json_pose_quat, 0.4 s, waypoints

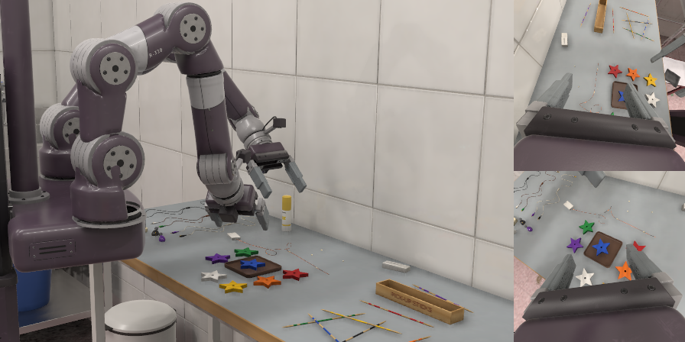R 386 -27 133, 48 56 -68, 77 -64 1, 94. L 540 81 168, 15 -73 -67, -98 -21 0, 94. Base. Camera -220 -1451 569, 40 89 -21, 91 -41 0
{"right": {"position": [0.386, -0.027, 0.133], "rotation": [0.165, -0.829, -0.389, -0.366], "gripper": 0.094}, "left": {"position": [0.540, 0.081, 0.168], "rotation": [0.257, 0.710, -0.574, 0.315], "gripper": 0.094}, "base": [0.000, 0.000, 0.000]}

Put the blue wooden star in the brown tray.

{"right": {"position": [0.381, -0.035, 0.150], "rotation": [0.167, -0.830, -0.390, -0.363]}, "left": {"rotation": [0.256, 0.711, -0.574, 0.316]}}
